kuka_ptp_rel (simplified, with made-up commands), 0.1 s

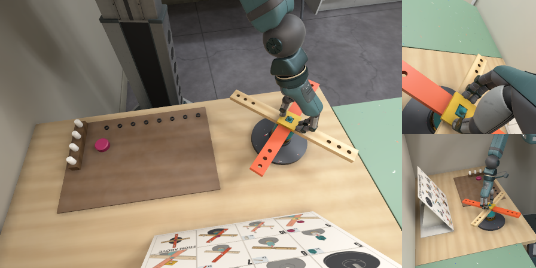R joints -57 71 66 14 3, 424 582 125, -10 -10 -99, 58 80 -14, 37, tips 15 22 124, 24 72 125, 6 74 125. Torso joints 820. Base. Camera 774 392 605, -51 -9 -86, -9 99 -5

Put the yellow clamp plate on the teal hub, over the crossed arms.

GRIP(38.4)
SET_thumb({thumb_x -1.0, thumb_y -2.2, thumb_z 0.0})
SET_index({index_x -1.0, index_y 2.0, index_z 0.0})
SET_middle({middle_x 0.0, middle_y 2.0, middle_z 1.0})
